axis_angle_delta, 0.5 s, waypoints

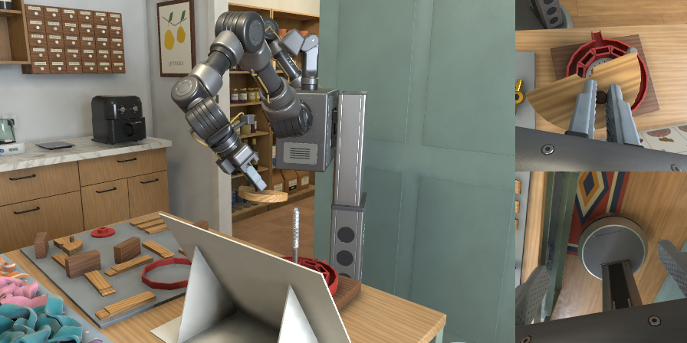R 454 -12 354, 0 0 -100, 0 -100 0, 110. L 46 655 295, -44 -42 -79, -70 71 2, 12. Base. Camera -241 1643 563, 27 -94 -22, -96 -28 0

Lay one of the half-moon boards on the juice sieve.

right position: -0.1 0.1 0.0
left position: -5.1 3.8 -8.5; rotation: -0.32 0.22 -0.92 9.8; gripper: 0.0
base: 0.0 0.0 0.0
